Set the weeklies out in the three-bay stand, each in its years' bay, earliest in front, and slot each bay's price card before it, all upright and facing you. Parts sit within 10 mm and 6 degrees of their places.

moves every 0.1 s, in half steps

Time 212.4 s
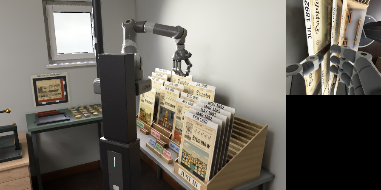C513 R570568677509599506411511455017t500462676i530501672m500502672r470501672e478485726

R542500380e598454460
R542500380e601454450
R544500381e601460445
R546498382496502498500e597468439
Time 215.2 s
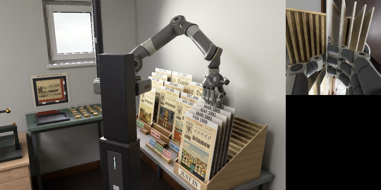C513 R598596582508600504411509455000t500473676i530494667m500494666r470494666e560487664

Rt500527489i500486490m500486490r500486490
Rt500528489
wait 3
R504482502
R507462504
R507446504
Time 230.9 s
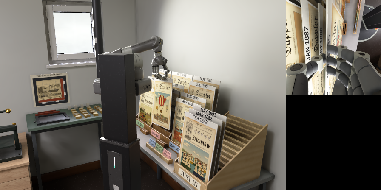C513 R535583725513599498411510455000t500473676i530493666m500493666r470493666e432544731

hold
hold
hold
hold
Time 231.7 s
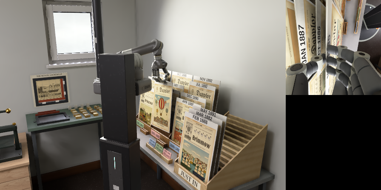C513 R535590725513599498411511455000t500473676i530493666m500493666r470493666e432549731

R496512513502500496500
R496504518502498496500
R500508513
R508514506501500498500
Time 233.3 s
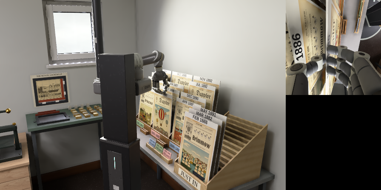C513 R534610719509600504411510455000t500473676i530493666m500493666r470493666e432564728

R496512491
R498502495
hold
hold
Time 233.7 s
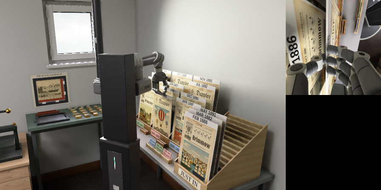C513 R533611718508600504411509455000t500473676i530493666m500493666r470493666e432564728

Rt500503498i500507506m500507506r500507506
Rt500481500i500510507m500510507r500509507
Rt500482499i500512507m500512507r500512507
R500500500499500502500t500481499i500511506m500511506r500511506
R502502501t500494500i500503502m500503502r500504502
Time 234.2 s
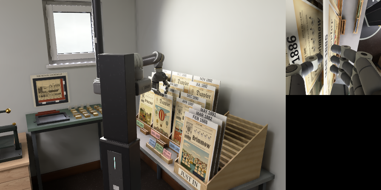C513 R533611718508600504411509455023t500458675i530504674m500504674r470504674e432564729

Rt500502500i500499499m500499499r500499499
R500500500t500506501i500496498m500496498r500496498
Ri500497498m500497498r500497498
Rt500504501r500498499
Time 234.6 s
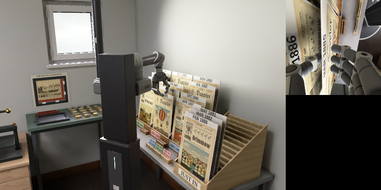C513 R533611718508600504411508455021t500459675i530503673m500503673r470503673e433564729

Rt500502500
hold
hold
R502482501
R506462501
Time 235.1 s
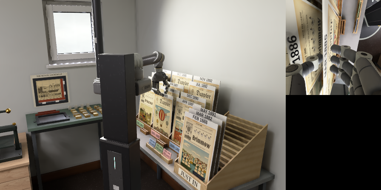C513 R533610718508600504411508455017t500461676i530502673m500502673r470502673e433562729

R510448494
R512440481
R521432454
R534430428
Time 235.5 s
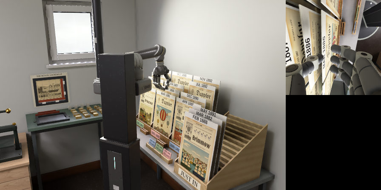C513 R536597713508600504411509455017t500462676i530502673m500502673r470502673e437547734

R543436410
R546446400
R547460392497500501500
R549472388
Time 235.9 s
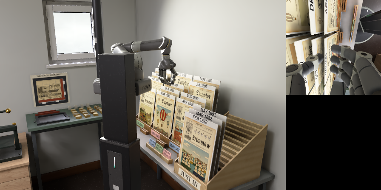C513 R546585691507600504411508455017t500462676i530502673m500502673r470502673e458525740

R548482385
R547486383
R546490382
R546490382499500497500
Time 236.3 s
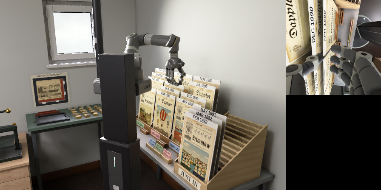C513 R555581669506600505411508455017t500462676i530502673m500502673r470502673e488509738

R547490383e643450455
R546492382
R546496382
R546496382
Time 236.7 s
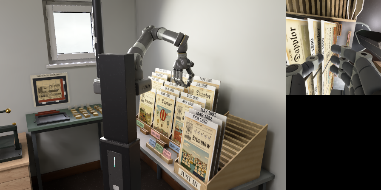C513 R565579643507600505411509455017t500462676i530502673m500502673r470502673e519497725

R546494382
R544494381
R544498381
R544504381
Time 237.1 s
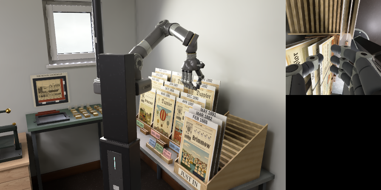C513 R574578617507600505411509455017t500462676i530502673m500502673r470502673e542490703

R543516383
R540530384e580522399
R535544390e575536403
R529558401
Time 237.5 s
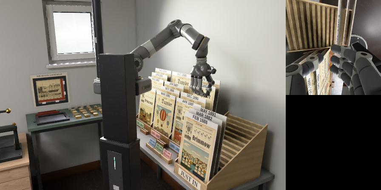C513 R584584589507600505411508455017t500462676i530502673m500502673r470502673e559493679

R520566425
R509568451
R501560476
R499548493
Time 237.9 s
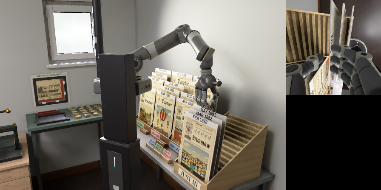C513 R586598576507600505411509455017t500462676i530502673m500502673r470502673e568501667

R499538502
R497530501
hold
R500504500
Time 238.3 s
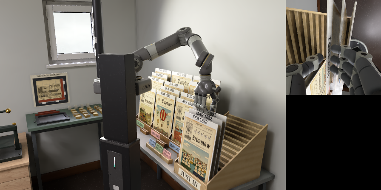C513 R586604576508600504411509455017t500462676i530502673m500502673r470502673e570504666

hold
hold
Rt500515502i500489493m500489493r500489493
Rt500525495i500486491m500486491r500486491
Rt500526494i500487492m500487492r500487492
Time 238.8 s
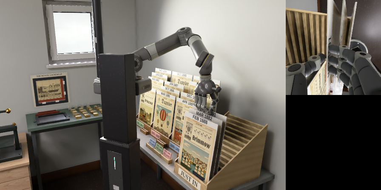C513 R586604576508600504411509455001t500471676i530495668m500495668r470495668e570504667

Rt500527491i500487491m500487491r500487491
Rt500528488i500486490m500486490r500486490
Rt500529487
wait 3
R504482502
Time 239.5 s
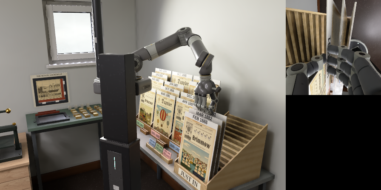C513 R586604576508600504411509455000t500474676i530494667m500494667r470494667e570504667

R505462503
R504446504e486478511
R504436504
R509426504
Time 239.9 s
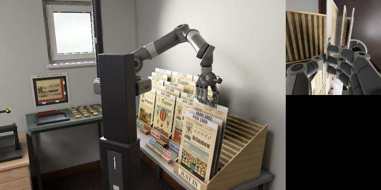C513 R588591577508600504411509455000t500474676i530494667m500494667r470494667e567499669

R511418505
R510406512
R510394521
R509388536e457452528
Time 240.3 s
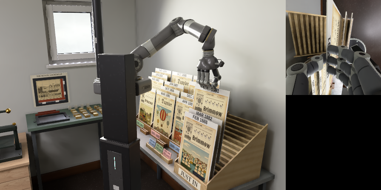C513 R590569581508600504411509455000t500474676i530494667m500494667r470494667e559488672

R507388548
R507390557
R505394561
R504396564502500501500
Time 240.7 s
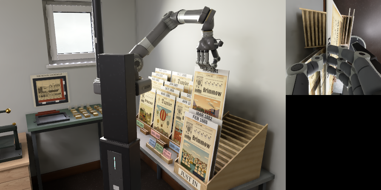C513 R591546593508600503411509455000t500474676i530494667m500494667r470494667e548479680

R504396569
R502396568501500503500e450472529
R503396566500500504500
R506404572500500504500
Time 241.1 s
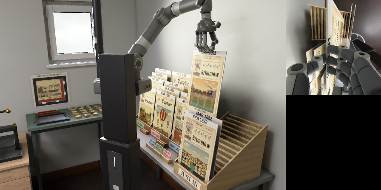C513 R592523608507600502411508455000t500474676i530494667m500494667r470494667e536472687

R508414582500500504500
R509428598
R512444611
R517460618
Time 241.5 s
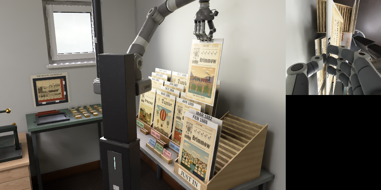C513 R594508630506600502411506456000t500474676i530494667m500494667r470494667e525469695

R518472621
R518480621
R516488620503498499500
R515492613504498497500
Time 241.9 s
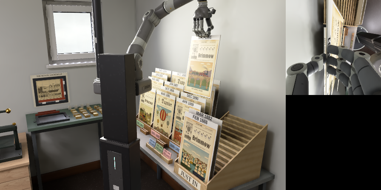C513 R597504653507600502411507455000t500474676i530494667m500494667r470494667e518473705

R513496598504500497500
R511502572504500497500
R505508547504500497500
R503506521
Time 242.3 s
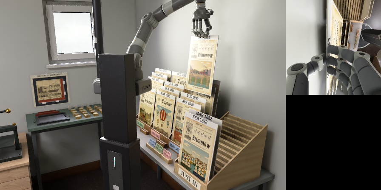C513 R599505670509600504411510456000t500474676i530494667m500494667r470494667e515477711

R502502505503498499500
R500498500
hold
R498502499
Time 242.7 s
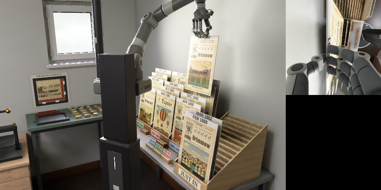C513 R599505670509599505411511455000t500474676i530494667m500494667r470494667e515477711

R496520498
R491542496e504530527
R486568493
R482590491
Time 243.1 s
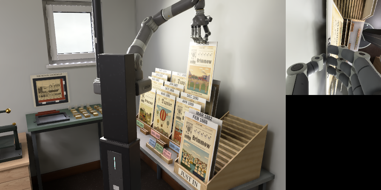C513 R597517669509599505411511455000t500474676i530494667m500494667r470494667e515483717

R480602490
R480608486
R481608479503502504500
R484604474504500504500
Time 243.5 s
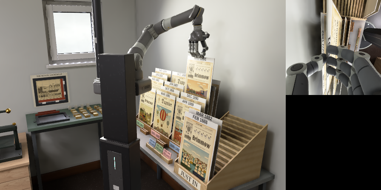C513 R593541666508599507411510456000t500473676i530493666m500493666r470493666e517496726

R487596471507500504500
R488588474505500503500e530542508
R489580477504500502500
R491574482504500502500
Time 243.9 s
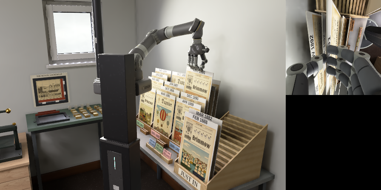C513 R591558661506599511411510456000t500473676i530493666m500493666r470493666e523505728

R492562489
R494548495
R497532496
R501522494
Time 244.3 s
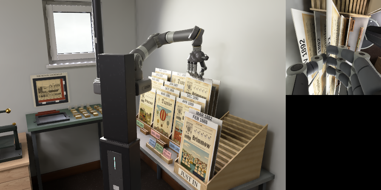C513 R589570659506599512411510456000t500473676i530493666m500493666r470493666e526511729

R504512487501502498500
R506504483503502495500
R504506488503500495500
R502514496503500495500
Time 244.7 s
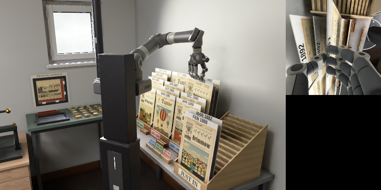C513 R591573656509599514411514457000t500473676i530493666m500493666r470493666e528512728

R501522503501500494500
R497528505499500493500
R495528511498500495500
R491528513497500496500
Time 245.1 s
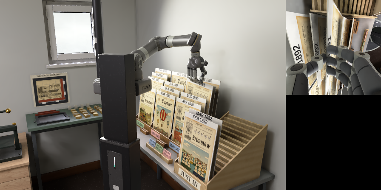C513 R590578657512598513411517457000t500473676i530493666m500493666r470493666e527518730

R489530513496500496500
R487532512496500496500e484550519
R487532512e485544517
R487532509496500498500
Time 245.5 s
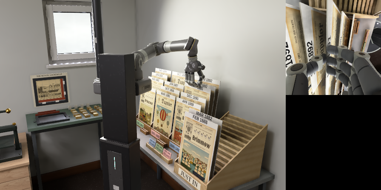C513 R587586660514598511412517456000t500473676i530493666m500493666r470493666e524527734

R487530509496500498500
R485528508497500496500
R487526509
R487524507498500499500
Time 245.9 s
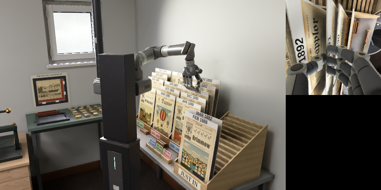C513 R584593662515598508412518456000t500473676i530493666m500493666r470493666e519535737

R494514504
hold
hold
Rt500506497i500507506m500507506r500507506
Rt500482499i500509507m500509507r500509507
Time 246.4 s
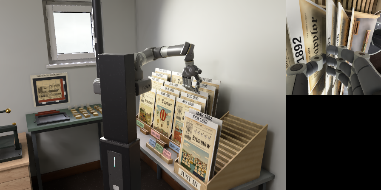C513 R584593662516598508412518456000t500473676i530492666m500492666r470492666e518536738

Ri500512507m500512507r500512507
Rt500481499i500512506m500512506r500512506
Rt500491500i500504502m500504502r500504502
Rt500501501i500499500m500499500r500499500
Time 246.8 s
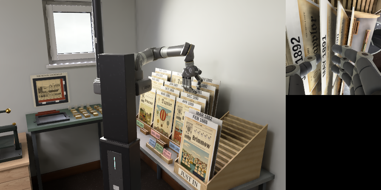C513 R584594663516598508412518456026t500456675i530505674m500505674r470505674e518537738

Rt500505501i500496498m500496498r500496498
Rt500506501
hold
hold
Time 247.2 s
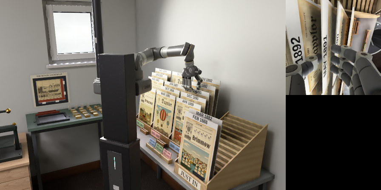C513 R584594663516598508412517456019t500460676i530502673m500502673r470502673e518537738

hold
hold
R502484501
R504466500
R504450496499500502500
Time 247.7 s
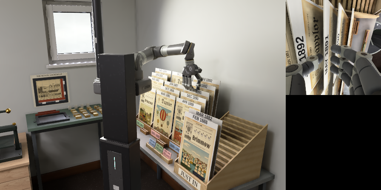C513 R584590663516598508412518456018t500461676i530502673m500502673r470502673e518534738

R502442483
R501436453498500504500
R500436424498500504500
R501450400498500504500e570432445
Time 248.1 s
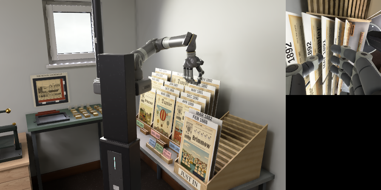C513 R584577653513599507412515456018t500461676i530502673m500502673r470502673e524519732

R499470386498500504500
R498490383498500504500
R497504380498500504500
R497512380
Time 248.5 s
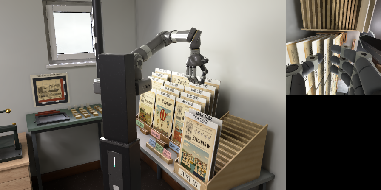C513 R584573627510599506411512455018t500461676i530502673m500502673r470502673e543507715

R497520380497500501500e579494414
R496528382
R495532384497500501500
R495540386
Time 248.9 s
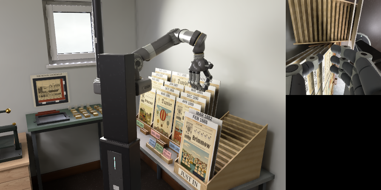C513 R583578601509599506411511455018t500461676i530502673m500502673r470502673e559505694

R495550390496500500500
R494564401495500502500e554544415
R491574415e548556426
R489576437497502501500
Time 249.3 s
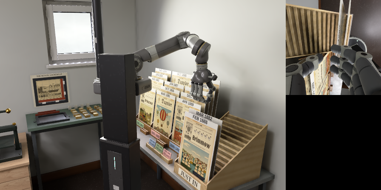C513 R582589581508600505411509455018t500461676i530502673m500502673r470502673e571512673

R490570462
R493558483
R496546498
R497536501
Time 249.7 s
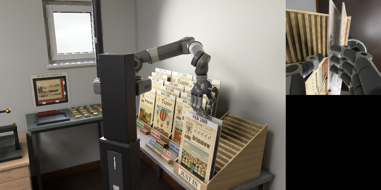C513 R580604573508600505411509455018t500461676i530502673m500502673r470502673e575519667

R497528501
R498514499
hold
hold
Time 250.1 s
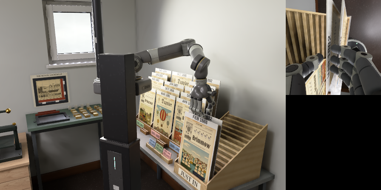C513 R580608573508600504411509455018t500461676i530502673m500502673r470502673e576522667

Rt500512500i500493495m500493495r500493495
Rt500521498i500486491m500486491r500486491
Rt500526494i500486491m500486491r500486491
Rt500525493i500489492m500489492r500489492
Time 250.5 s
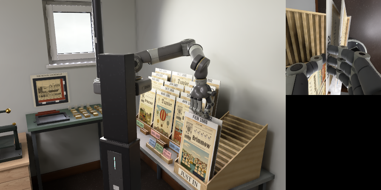C513 R580608573508600504411509455000t500473676i530494667m500494667r470494667e576522667

Rt500527489i500486490m500486490r500486490
Rt500527489
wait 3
R503480504
R504460504e494482508
R507446504
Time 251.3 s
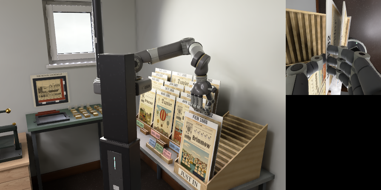C513 R580603574508600504411509455000t500473676i530493667m500493667r470494667e575520668

R507436504
R507426504
R506422505
R504432513
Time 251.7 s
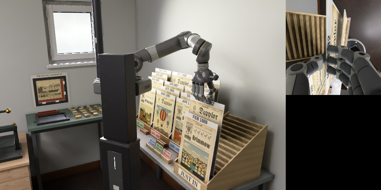C513 R582587575508600504411509455000t500473676i530493667m500493667r470493667e571510670

R500444527
R490448551e473472549
R482444576e462472572
R479440595
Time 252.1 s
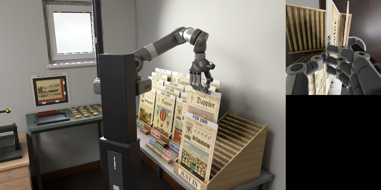C513 R580575588508600503411509455000t500473676i530493667m500493667r470493667e565503681

R477438605
R473440607
R473442607
R472442609e415486589
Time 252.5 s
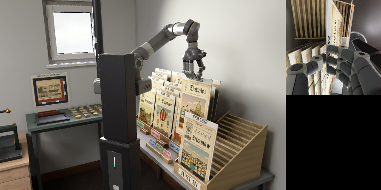C513 R575563608509600503411509455000t500473676i530493667m500493667r470493667e548497703

R471444611e411494585
R473446612
R473448612
R471452613
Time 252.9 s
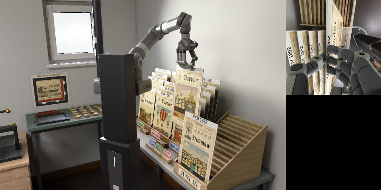C513 R569551633509600503411509455000t500473676i530493667m500493667r470493667e527497721

R470454615503498499500
R470454615
R472452614503500504500
R473452612
